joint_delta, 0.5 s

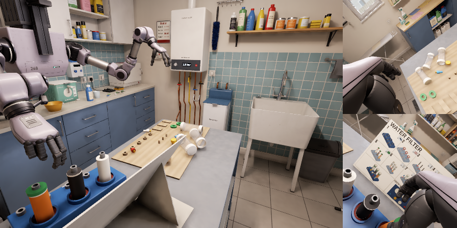R joints 49 14 66 14 -78 -6, 701 -390 208, 0 -1 -100, 100 1 0, 50, tips 15 14 124, 23 79 125, 5 80 125, -11 40 66, -27 37 59. L joints 57 26 95 27 -115 2, 592 424 424, 0 0 -100, -100 0 0, 96, tips 15 12 123, 26 -105 124, 5 -106 125, -16 -106 122, -40 -102 103. Torso joints 795. Base. Camera 1189 -624 496, -41 85 -33, 90 44 1

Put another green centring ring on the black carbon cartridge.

R483420548430470527501t500500500i500501500m500500500r500500500l500500500 Lt500500500 B500500500
